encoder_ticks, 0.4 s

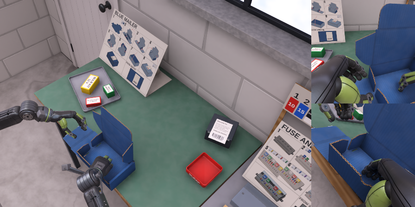R joints 51 25 -72 109 32 -65 57, 435 46 868, -5 23 -97, 90 44 5, 75, tips 15 2 125, 21 92 126, 4 93 125, -13 93 121, -28 94 108. L joints 12 54 -13 118 64 -51 45, 471 210 954, 9 -65 -76, -100 -5 -8, 37, tips 15 -21 125, 21 -72 125, 4 -73 125, -13 -73 121, -27 -75 109. Torso joints 434. Base. Camera 236 -541 2012, 43 47 -77, 74 -67 0
2623,2331,1224,3292,2409,1307,2702,75,15,2,125,21,92,126,4,93,125,-13,93,121,-28,94,108,2182,2659,1902,3386,2774,1468,2558,37,15,-21,125,21,-72,125,4,-73,125,-13,-73,121,-27,-75,109,434,0,0,2048

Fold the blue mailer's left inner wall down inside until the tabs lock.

2622,2327,1220,3270,2432,1305,2694,78,15,2,125,21,92,126,2,98,127,-13,93,121,-28,93,108,2092,2683,1954,3302,3057,1600,2159,47,15,-15,125,21,-78,125,4,-78,125,-13,-78,121,-27,-80,109,434,0,0,2048
